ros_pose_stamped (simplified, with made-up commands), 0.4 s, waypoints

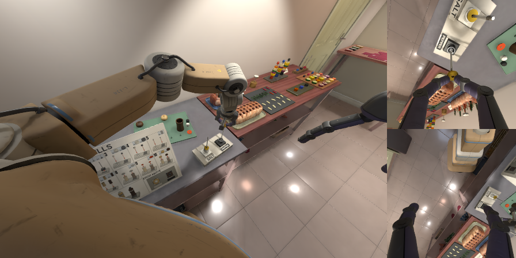R 375 -167 438, 0 0 -100, 0 100 0, 126, tips 0 -74 146, 0 74 147. L 565 130 201, 37 5 -93, -13 99 0, 7, tips 0 13 146, 0 -11 147. Base. Head 30 48. Camera 85 39 678, 58 33 -75, 50 -87 0
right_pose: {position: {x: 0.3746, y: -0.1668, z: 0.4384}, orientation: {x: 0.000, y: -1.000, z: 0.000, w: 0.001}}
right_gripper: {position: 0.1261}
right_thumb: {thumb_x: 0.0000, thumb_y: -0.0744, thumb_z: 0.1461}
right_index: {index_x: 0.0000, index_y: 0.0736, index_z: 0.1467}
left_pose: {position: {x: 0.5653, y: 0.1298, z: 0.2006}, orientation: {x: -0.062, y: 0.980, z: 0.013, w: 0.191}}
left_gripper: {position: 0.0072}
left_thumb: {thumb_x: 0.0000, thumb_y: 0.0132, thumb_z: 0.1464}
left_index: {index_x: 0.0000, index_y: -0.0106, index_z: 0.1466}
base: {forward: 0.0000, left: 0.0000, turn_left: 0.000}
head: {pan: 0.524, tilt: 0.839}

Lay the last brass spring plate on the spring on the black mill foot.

right_pose: {position: {x: 0.3747, y: -0.1668, z: 0.4383}, orientation: {x: 0.000, y: -1.000, z: 0.000, w: 0.001}}
left_pose: {position: {x: 0.5667, y: 0.1279, z: 0.1936}, orientation: {x: -0.062, y: 0.980, z: 0.013, w: 0.191}}
left_gripper: {position: 0.0000}
left_thumb: {thumb_x: 0.0000, thumb_y: 0.0101, thumb_z: 0.1452}
left_index: {index_x: 0.0000, index_y: -0.0057, index_z: 0.1446}
base: {forward: -0.0001, left: 0.0000, turn_left: 0.000}
